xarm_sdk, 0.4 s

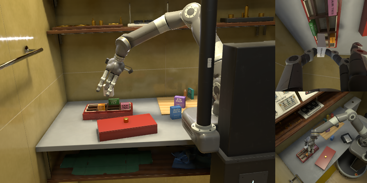R 571 500 198, 24 39 -89, -94 32 -12, 22, tips 0 -24 176, 30 106 172, 0 22 178, -30 101 173. Camera -865 492 606, 95 -11 -31, -13 -99 -4
arm.set_servo_cartesian([571.2, 499.6, 197.7, -172.4, 26.1, -105.4])
arm.set_gripper_position(125)
arm.move_thumb(0.0, -23.9, 175.9)
arm.move_index(30.3, 106.0, 171.5)
arm.move_middle(0.0, 21.8, 178.2)
arm.move_ring(-30.3, 101.1, 173.3)

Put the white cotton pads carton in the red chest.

arm.set_servo_cartesian([548.6, 597.8, 186.0, -181.8, 24.6, -97.2])
arm.set_gripper_position(41)
arm.move_thumb(0.0, -18.3, 174.2)
arm.move_index(30.3, 111.3, 167.6)
arm.move_middle(0.0, 13.7, 175.9)
arm.move_ring(-30.3, 100.8, 173.5)
